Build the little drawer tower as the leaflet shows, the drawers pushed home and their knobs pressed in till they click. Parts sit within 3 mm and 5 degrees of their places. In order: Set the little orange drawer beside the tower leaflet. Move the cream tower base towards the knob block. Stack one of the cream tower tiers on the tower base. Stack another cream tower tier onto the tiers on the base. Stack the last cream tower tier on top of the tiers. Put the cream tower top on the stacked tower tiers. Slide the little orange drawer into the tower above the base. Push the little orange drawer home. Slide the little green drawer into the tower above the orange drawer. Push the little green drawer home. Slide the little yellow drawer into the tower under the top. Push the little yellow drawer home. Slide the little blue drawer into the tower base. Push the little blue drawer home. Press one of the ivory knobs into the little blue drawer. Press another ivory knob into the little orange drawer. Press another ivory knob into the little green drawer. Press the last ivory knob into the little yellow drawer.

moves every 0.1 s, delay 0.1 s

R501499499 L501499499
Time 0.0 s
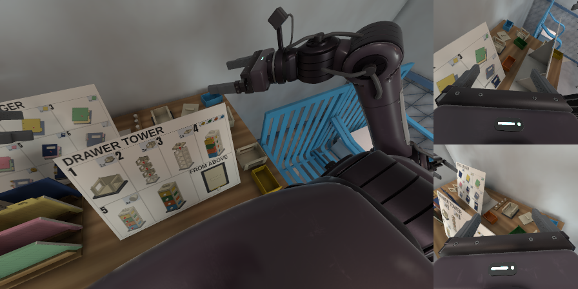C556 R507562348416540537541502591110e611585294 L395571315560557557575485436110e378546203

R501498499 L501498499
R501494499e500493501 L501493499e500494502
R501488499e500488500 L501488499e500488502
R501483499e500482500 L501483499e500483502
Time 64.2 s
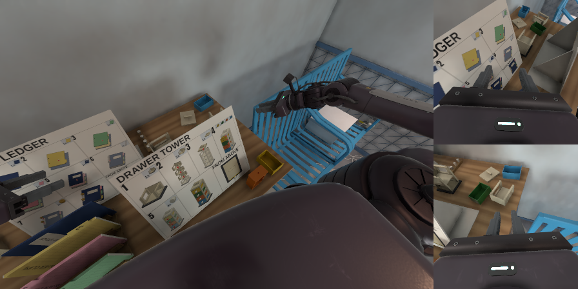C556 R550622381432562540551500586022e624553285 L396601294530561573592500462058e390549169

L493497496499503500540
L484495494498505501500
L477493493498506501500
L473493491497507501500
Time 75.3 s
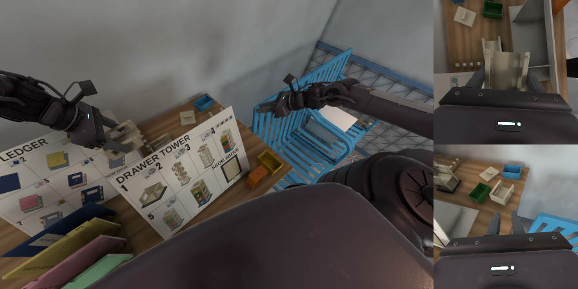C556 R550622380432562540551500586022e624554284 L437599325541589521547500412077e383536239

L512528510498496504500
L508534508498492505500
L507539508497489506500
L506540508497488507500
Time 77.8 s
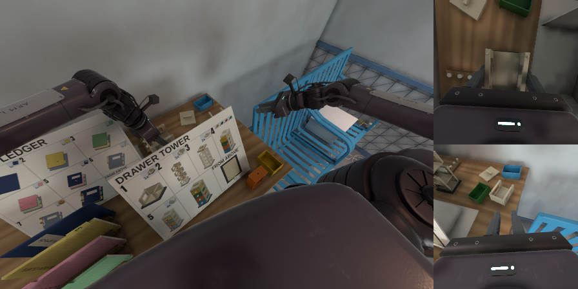C556 R550622380432562540551500586022e623554283 L450630348523595520564500423077e402546267

L499507499
L500506499
L500506498
L500505498
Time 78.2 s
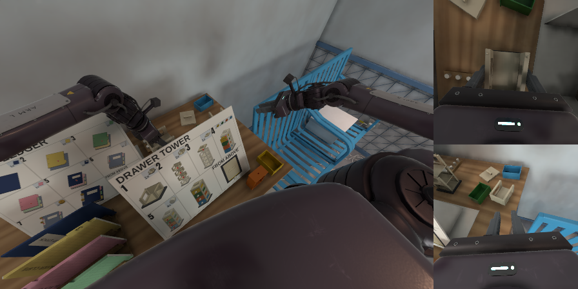C556 R550622380432562540551500586022e624554284 L450634348523595520564501423077e403548268

hold
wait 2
L499501498500500500519
hold
hold
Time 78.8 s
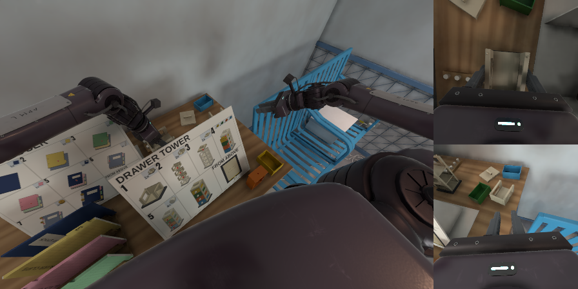C556 R550622380432562540551500586022e623554284 L449634348524595520564500423077e403549268

hold
L500500499
hold
hold
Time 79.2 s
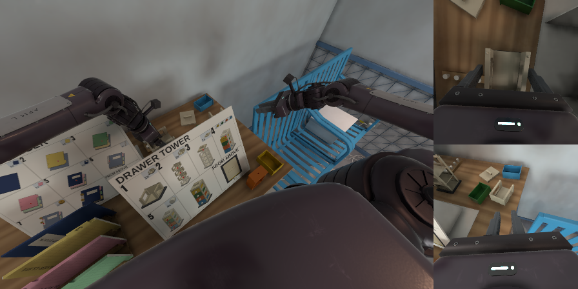C556 R550622380432562540551500586022e624554284 L450635348523595520564500423096e403549268

hold
hold
R494502500500495498504 L498490497
R488505502499490497500 L497479496
R479508504498483494500 L495469496
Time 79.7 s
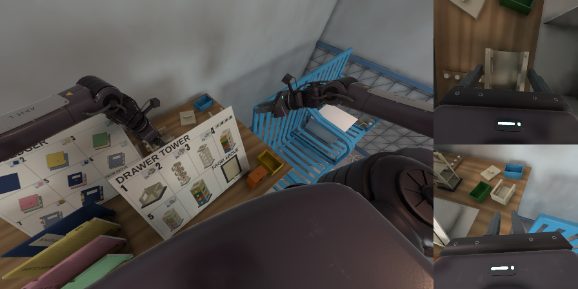C556 R548623380431563536546500589022e623554285 L449632348523595520564501423096e403548268

R473512506498477492500 L493462494e494480493
R468514508498472491500 L492459491502498498500e488480486
R467516509499470489500 L489460488504495496500e482486479
R466516509500470489500 L486468484505494494500e478493473
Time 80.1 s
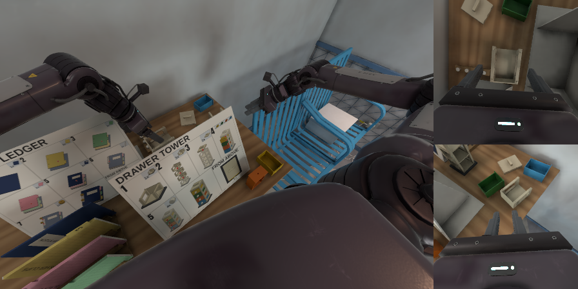C556 R536629384431572508511499599026e612550306 L446616345525594523566501425096e398540263

R467515508501470489500 L483475480505494494500
R470513508502472490500 L477482474506494494500
R474511509502475491500 L471487468507494494500
R481509506502482493500 L468491464507493494500
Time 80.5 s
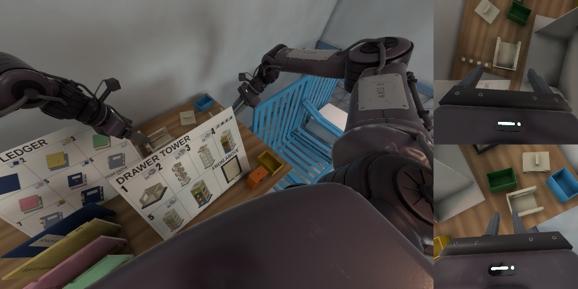C556 R523636389445582481468500595026e587546329 L438606336530589534573501432096e387539247

R487505503502488496500 L467494463507493494500
R495502500 L467495462507493495500
L467497462507493495500
L466498463507493495500
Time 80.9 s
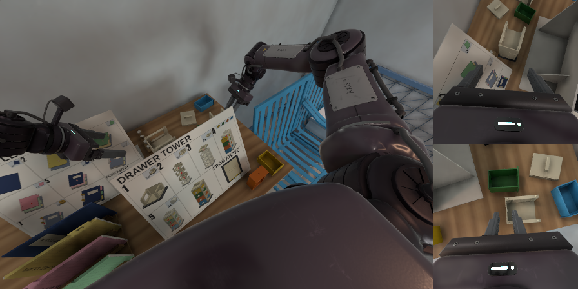C556 R519638391453585475453500588026e570546336 L423604320533582547580502441096e378544220

R501499499500500500500 L466499464507493495500
L465499464507493494500
L465498463507493494500
L468498466508492495500
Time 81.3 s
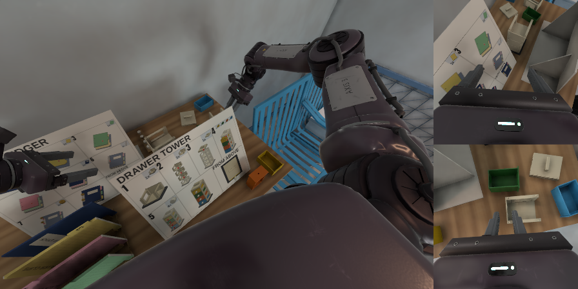C556 R519638391453585475453500588026e570546336 L407603305533573559587501450096e380549191

L473498470509492495500
L480498479508493495500e517504469
L487498488506495497500
L494498495504497499500
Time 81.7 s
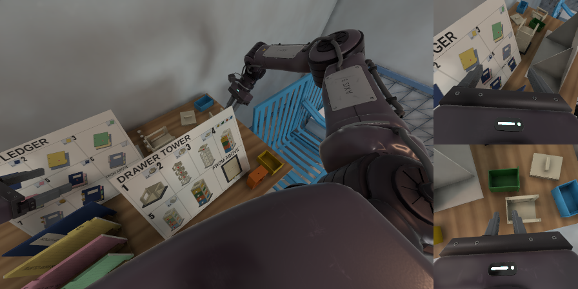C556 R519638391453585475453500588026e569546336 L396602294531563571592500460096e389550171

hold
hold
hold
hold
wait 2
